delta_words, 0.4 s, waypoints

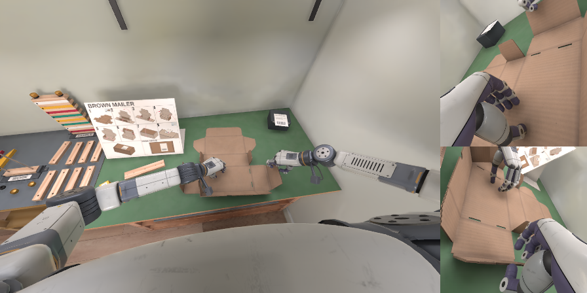R 267 640 326, -12 99 6, -92 -14 38, 14, tips 18 27 103, 17 69 108, 6 43 74, -10 40 66, -21 39 60. L -6 681 323, 15 98 14, -75 20 -63, 32, tips 14 -23 125, 21 -69 125, 4 -70 126, -12 -70 122, -28 -72 109. Base. Head -9 54. Camera 705, 0 81 58, 100 0 0

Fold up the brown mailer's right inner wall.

R left 45 down 8 near 1 tipaway 0 close 1t500501503m500500499r500500499l500500500 L down 11 tipaway 0 open 1t507500500i500499501m500500500r500499500l500501500 B500500500 E500500
